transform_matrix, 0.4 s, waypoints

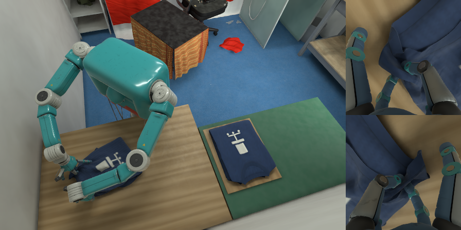R 542 11 42, 7 16 -99, -33 -93 -17, 2, tips 0 -7 123, 75 0 122, 0 8 121, -84 0 118. L 580 159 37, -6 -16 -99, -35 -92 17, 1, tips 0 4 121, 75 0 122, 0 -11 120, -85 0 117. Base. Camera 477 609 1132, -42 -28 -86, -55 83 0
right matrix: 0.940 -0.335 0.068 0.542 -0.341 -0.927 0.155 0.011 0.011 -0.169 -0.985 0.042; gripper: 0.002; thumb: 0.000 -0.007 0.123; index: 0.075 0.000 0.122; middle: 0.000 0.008 0.121; ring: -0.084 0.000 0.118
left matrix: 0.935 -0.351 -0.056 0.580 -0.355 -0.921 -0.163 0.159 0.005 0.172 -0.985 0.037; gripper: 0.001; thumb: 0.000 0.004 0.121; index: 0.075 0.000 0.122; middle: 0.000 -0.011 0.120; ring: -0.085 0.000 0.117
base: 0.000 0.000 0.000

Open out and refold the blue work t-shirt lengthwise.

right matrix: 0.940 -0.335 0.069 0.542 -0.342 -0.927 0.155 0.011 0.012 -0.169 -0.986 0.042; gripper: 0.000; thumb: 0.000 0.023 0.096; index: 0.076 0.000 0.121; middle: 0.000 -0.029 0.083; ring: -0.085 0.000 0.118
left matrix: 0.935 -0.350 -0.057 0.581 -0.354 -0.921 -0.164 0.162 0.005 0.174 -0.985 0.037; gripper: 0.000; thumb: 0.000 -0.012 0.107; index: 0.080 0.000 0.120; middle: 0.000 0.015 0.100; ring: -0.087 0.000 0.115
base: 0.000 0.000 0.001
